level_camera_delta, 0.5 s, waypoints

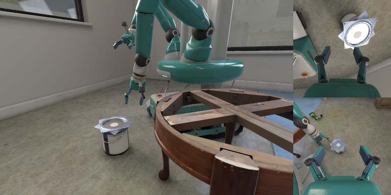R -155 -4 978, -33 52 -79, -93 -1 38, 96. L -77 274 748, -24 96 15, -95 -20 -24, 67. Camera 566, -1 32 95, 100 3 0

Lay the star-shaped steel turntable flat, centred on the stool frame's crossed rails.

R500500500500500500500 L493534503494499502500
